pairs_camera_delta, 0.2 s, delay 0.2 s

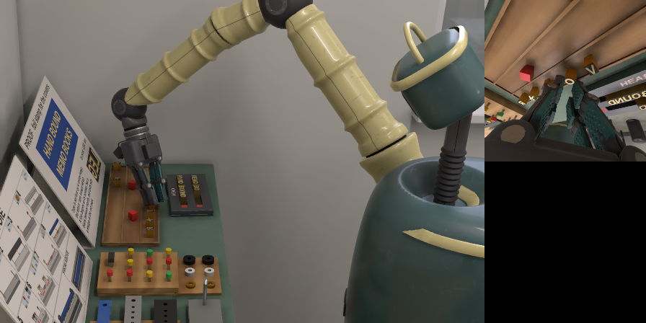R -215 86 1976, 26 96 7, 75 -25 61, 16. Base. Camera 997, 5 -90 -43

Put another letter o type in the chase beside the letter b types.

position x=+2 y=-23 z=-11 rotation rx=+0.0 ry=+0.4 rz=+0.3 grip=-16 | base forward=+0 left=+0 turn_left=+0.0
